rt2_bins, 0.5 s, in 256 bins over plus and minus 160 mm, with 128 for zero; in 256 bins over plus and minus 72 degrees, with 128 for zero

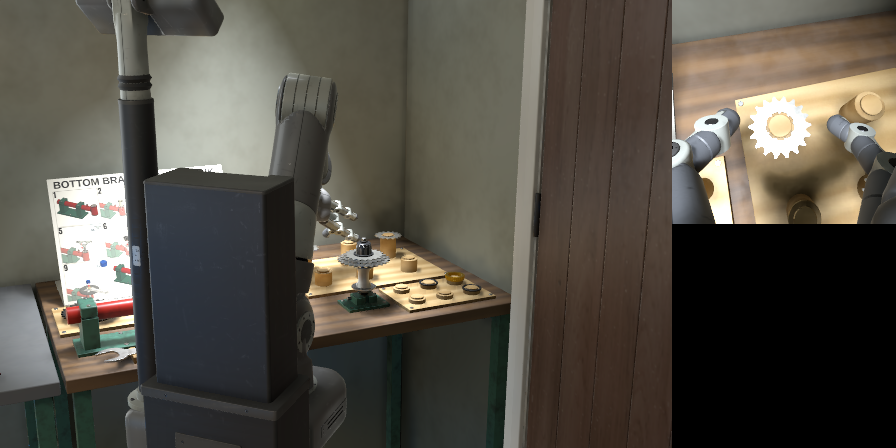R 724 237 102, 59 32 -74, 50 -87 2, 88, tips 0 -57 176, 30 125 157, 0 55 178, -30 122 159. Base. Camera -1137 -600 683, 89 36 -26, 37 -93 -1

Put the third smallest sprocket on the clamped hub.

0 130 131 119 128 127 129 108 128 128 128 128 128 128 128 128 128 128 128 128 128 128 128
